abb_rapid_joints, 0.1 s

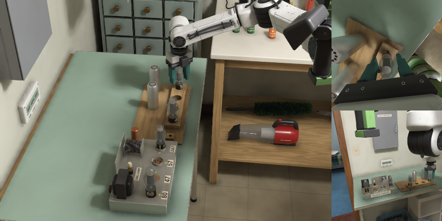R joints 84 81 -109 74 86 -69 -121, 693 -499 73, 0 1 -100, -92 -40 0, 52. Torso joints 566. Base. Camera 943 1233 1270, -9 -79 -61, -99 12 -1
MoveAbsJ [84.0,80.9,-109.2,74.2,86.4,-69.3,-121.2], vmax, fine, tool0;
g_MoveTo 52.3;
Set_torso [566.1];
Set_base [0.0,0.0,0.0];

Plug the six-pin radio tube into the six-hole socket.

MoveAbsJ [83.8,81.0,-109.3,74.1,86.4,-69.4,-121.1], vmax, fine, tool0;
g_MoveTo 12.3;
